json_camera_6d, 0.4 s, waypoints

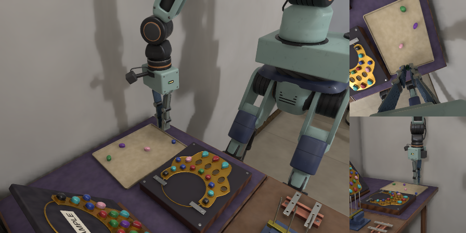R -36 18 752, 3 84 54, -62 -41 67, 13. Base. Camera 494, -3 -84 -54
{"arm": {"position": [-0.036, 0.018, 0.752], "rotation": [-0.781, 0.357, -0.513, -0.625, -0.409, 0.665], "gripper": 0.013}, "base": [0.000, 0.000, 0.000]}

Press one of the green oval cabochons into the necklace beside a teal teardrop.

{"arm": {"position": [0.069, 0.081, 0.640], "rotation": [-0.712, 0.396, -0.580, -0.701, -0.366, 0.612], "gripper": 0.008}, "base": [0.000, 0.000, 0.000]}
